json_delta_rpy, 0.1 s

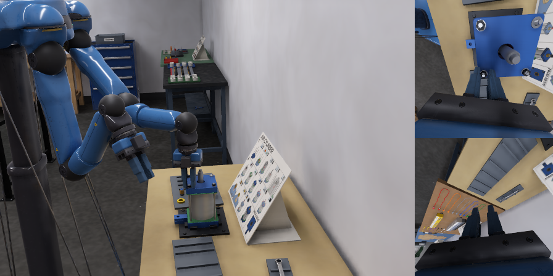R 383 -470 332, 39 -33 -86, 64 77 -1, 19. L 507 -215 186, 0 0 -100, 98 -21 0, 19. Base. Camera 504 -1656 843, 5 95 -32, 100 -6 -3

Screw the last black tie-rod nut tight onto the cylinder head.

{"left": {"position": {"x": -0.3, "y": 0.3, "z": 9.6}, "grip": 0.30}}
